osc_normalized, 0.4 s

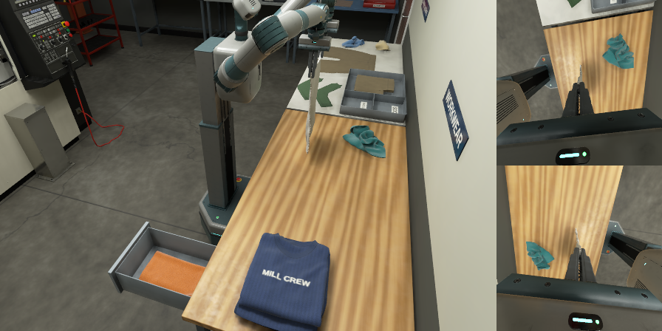R 433 -128 1317, 0 0 -100, -100 -1 0, 3. L 431 117 1318, -1 0 -100, 100 1 -1, 4. Base. Camera 640 -1539 1941, -27 73 -63, 94 33 -2

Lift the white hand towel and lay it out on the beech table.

[0.000, 0.000, 0.000, 0.000, 0.000, 0.000, 1.00, 0.000, 0.000, 0.000, 0.000, 0.000, 0.000, 0.92, 0.000, 0.000, 0.000]
